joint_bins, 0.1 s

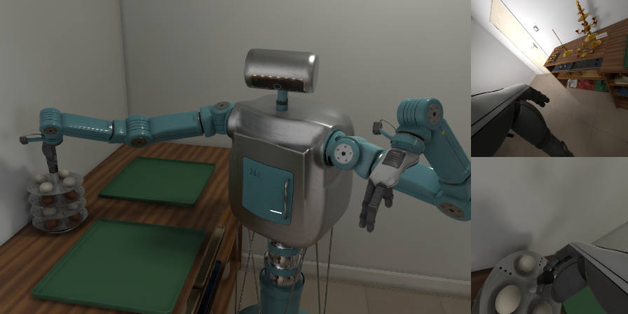R joints 81 44 -28 40 2 -108 83, 517 -649 227, 0 0 -100, -43 -90 0, 25, tips 14 26 125, 21 66 125, 4 66 126. L joints 24 82 38 119 91 -107 25, 358 440 401, 0 0 -100, -100 0 0, 96, tips 15 12 123, 21 -106 124, 4 -106 125. Torso joints 278. Base. Camera 1150 709 841, -71 -59 -38, -65 76 2

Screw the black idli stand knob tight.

110 142 134 158 147 136 107 79 128 127 128 128 129 128 128 129 128 128 128 128 128 128 128 128 255 128 128 128 128 128 128 128 128 128 128 128 128 128
